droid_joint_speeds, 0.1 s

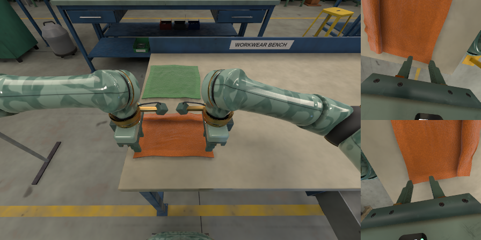R joints 80 29 -73 120 121 -131 43, 417 -87 869, 3 1 -100, 100 2 3, 42. L joints 96 38 -90 124 117 -109 32, 414 129 870, 3 1 -100, -100 -1 -3, 42. Torso joints 237. Base. Head 0 52. Camera 186 0 1265, 62 0 -78, 0 -100 0

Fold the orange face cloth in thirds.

[0.03, 0.01, 0.00, -0.05, 0.12, 0.01, -0.04, 0.62, 0.00, 0.00, 0.00, -0.01, 0.00, 0.00, 0.00, 0.62, 0.000, 0.000, 0.000, 0.00, 0.00, 0.00]
